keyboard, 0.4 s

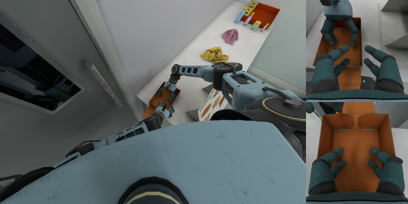R 86 689 342, -35 77 -53, -83 0 55, 59, tips 19 -38 131, 19 37 131, -19 37 131, -19 -38 131. L 91 624 243, 42 64 64, 84 0 -54, 34, tips 18 25 131, 19 -25 131, -19 -26 131, -19 26 131. Base. Head -17 66. Camera 717, 0 91 41, 100 0 0

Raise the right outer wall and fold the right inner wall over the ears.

L> a6 s6 i2 e4 j4 x1
